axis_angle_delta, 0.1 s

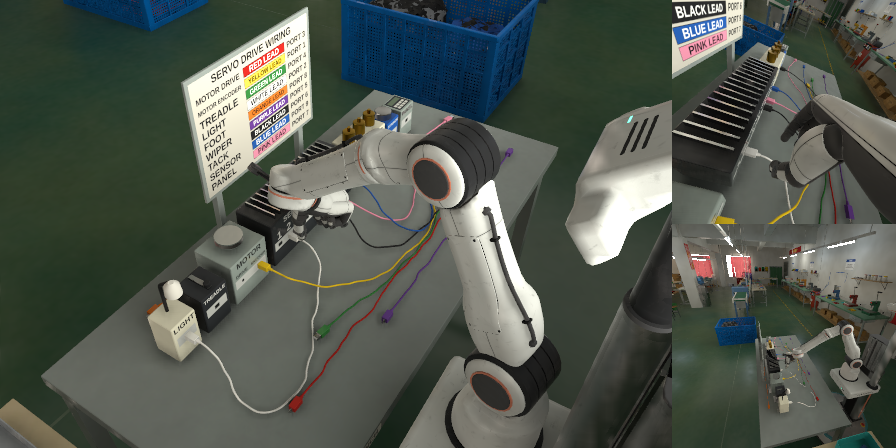R 615 -243 125, 24 -3 -97, -15 -99 0, 25, tips 21 34 176, 21 100 178, 9 61 102, -14 58 93, -31 56 83. Base. Camera -9 609 1095, 40 -62 -67, -84 -54 -1

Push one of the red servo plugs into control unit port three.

position: 0.0 0.0 0.0; rotation: 0.19 0.97 -0.13 0.1; thumb: 0.0 0.0 0.0; index: 0.0 -0.1 0.0; middle: 0.0 0.1 0.3; ring: 0.0 -0.1 0.0; little: 0.0 0.0 0.1
base: 0.0 0.0 0.0
